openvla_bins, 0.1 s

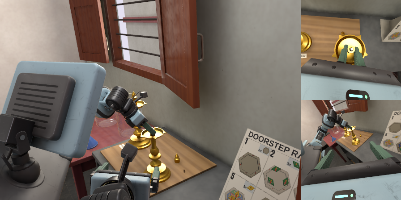R -46 165 617, 11 -7 99, 99 6 -11, 110. L 5 127 1096, 63 65 43, 31 29 -91, 20. Base. Camera 718, -9 -94 -34

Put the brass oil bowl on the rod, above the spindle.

128 128 128 128 128 128 255 128 129 128 128 128 128 19 128 128 128
